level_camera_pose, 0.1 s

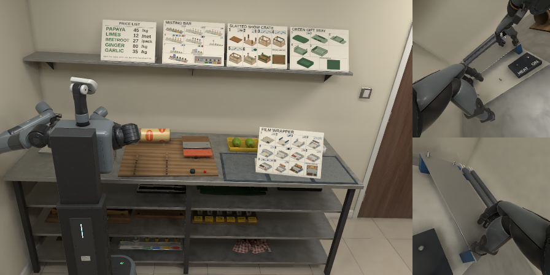R -737 1030 2142, -4 100 6, -55 -7 83, 48, tips 17 10 124, 26 74 125, 6 75 124, -13 40 67. L -909 936 1917, 0 100 -1, 8 -1 -100, 53, tips 17 1 124, 28 -93 125, 6 -44 75, -13 -40 67. Base. Camera 1131, 2 43 90, 100 -6 0
R316758785496600506445493583048t500500500i500500500m500500500r500500500 L273734729500600499508499400053t500500500i500500500m500500500r500500500 B500500500

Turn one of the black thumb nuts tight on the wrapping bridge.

R315758790496600506445493583039t502509499i500499500 L273734730500600499508499400052m500499500
